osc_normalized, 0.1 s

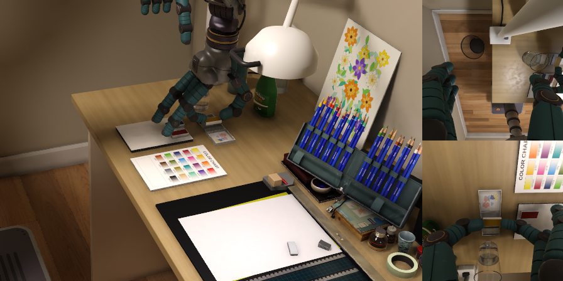R 785 -76 34, -3 1 -100, -100 1 3, 40, tips 0 -37 208, 37 153 215, 0 32 211, -37 153 215. L 782 247 205, 0 0 -100, 0 -100 0, 202, tips 0 120 232, 37 -117 234, 0 -117 234, -37 -117 234. Camera -17 -1586 1030, 40 75 -53, 90 -43 7

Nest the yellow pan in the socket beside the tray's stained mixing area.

[0.006, -0.006, -0.009, 0.000, 0.000, 0.000, 0.64, 0.000, 0.000, 0.000, 0.000, 0.000, 0.000, 0.000, 0.000, 0.000, 0.000, 0.000, 0.000, 0.000, 0.000, 0.000, 0.000, 0.000, 0.000, -1.00, 0.000, 0.000, 0.000, 0.000, 0.000, 0.000, 0.000, 0.000, 0.000, 0.000, 0.000, 0.000]
